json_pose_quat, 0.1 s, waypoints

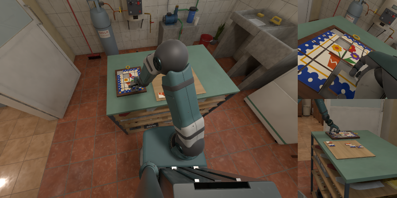R 524 281 34, -4 23 -97, 98 19 0, 28, tips 17 19 108, 16 79 109, 6 45 63. Base. Camera 7 172 723, 50 -1 -87, -2 -100 0
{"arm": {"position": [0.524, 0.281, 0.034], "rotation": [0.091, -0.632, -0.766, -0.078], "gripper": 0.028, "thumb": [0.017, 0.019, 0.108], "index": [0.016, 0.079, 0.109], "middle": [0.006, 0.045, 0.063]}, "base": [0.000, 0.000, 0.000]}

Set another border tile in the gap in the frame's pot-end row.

{"arm": {"position": [0.517, 0.290, 0.031], "rotation": [0.091, -0.626, -0.771, -0.077], "gripper": 0.014, "thumb": [0.017, 0.041, 0.099], "index": [0.020, 0.055, 0.099], "middle": [0.006, 0.045, 0.064]}}
